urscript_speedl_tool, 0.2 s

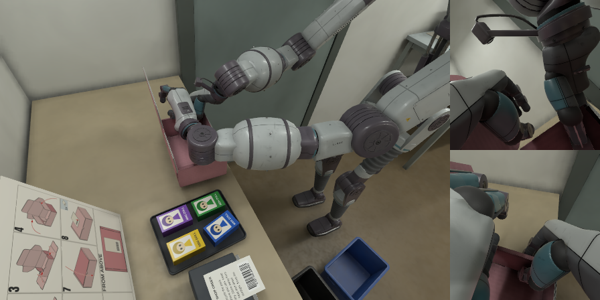R -83 640 682, -31 88 -36, -38 23 89, 5, tips 21 46 152, 30 71 154, 6 72 154. L -148 549 674, -50 61 62, 25 79 -57, 25, tips 21 -35 153, 30 -80 154, 6 -80 155. Base. Camera 1474, 5 75 66, 100 -7 0

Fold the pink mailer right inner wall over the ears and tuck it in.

speedl(in_tool([-0.002, -0.001, 0.000, 0.00, 0.00, 0.00]), a=5) # right
rq_move(255) # right
set_thumb([0.000, 0.000, 0.000]) # right
set_index([0.000, 0.000, 0.000]) # right
set_middle([0.000, 0.000, 0.000]) # right
speedl(in_tool([0.014, 0.031, 0.044, 0.03, -0.02, 0.01]), a=5) # left
rq_move(202) # left
set_thumb([0.000, 0.000, 0.000]) # left
set_index([0.000, 0.000, 0.000]) # left
set_middle([0.000, 0.000, 0.000]) # left
set_base([0.000, 0.000, 0.00])
